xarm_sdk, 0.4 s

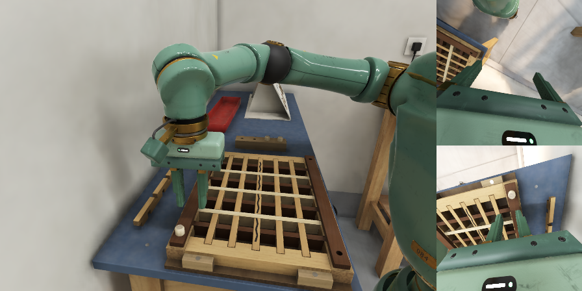R 623 -63 81, -2 0 -100, 94 -34 -2, 28. L 356 206 221, 0 0 -100, 0 100 0, 110. Base. Camera 644 323 361, -16 -89 -42, -98 17 0
right.set_servo_cartesian([623.1, -63.0, 80.8, -179.1, 0.2, 70.3])
right.set_gripper_position(214)
left.set_servo_cartesian([356.3, 206.4, 220.9, 180.0, -0.1, -179.9])
left.set_gripper_position(850)
base.move(0.0, 0.0, 0.0)

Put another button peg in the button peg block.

right.set_servo_cartesian([647.9, -32.3, 72.1, -179.8, -0.2, 70.3])
left.set_servo_cartesian([356.2, 206.4, 220.9, 180.1, -0.1, -179.9])
base.move(0.2, 0.1, 0.0)
